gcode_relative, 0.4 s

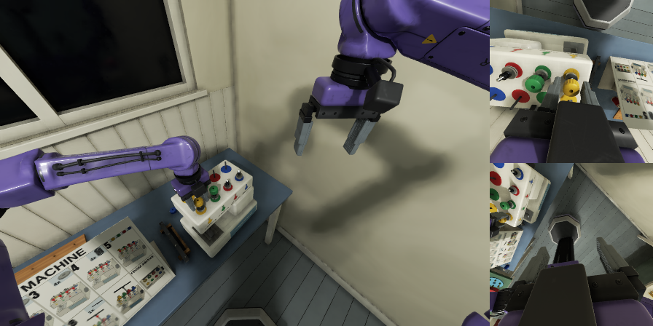R 389 -169 1267, 0 0 -100, 0 -100 0, 94. L 442 141 1007, 0 0 -100, -68 73 0, 40. Base. Camera 133 -2 1466, 73 -2 -68, -3 -100 0

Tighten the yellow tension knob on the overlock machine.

T2 G91 G1 X0.1 Y-0.1 Z-0.3 A0.0 B0.0 C46.4 S40.4
